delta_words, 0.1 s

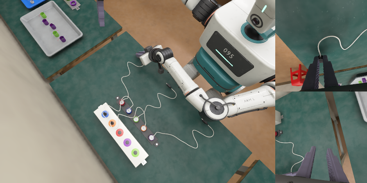R -197 590 587, -11 89 -43, -32 38 87, 30. L -1 748 494, -44 73 51, -79 -5 -62, 11. Base. Camera 1562, -1 95 33, 100 1 0

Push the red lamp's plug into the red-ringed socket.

R right 0 L left 4 up 31 near 11 tipnear 6 cw 5 tipleft 2 close 11 B500500500
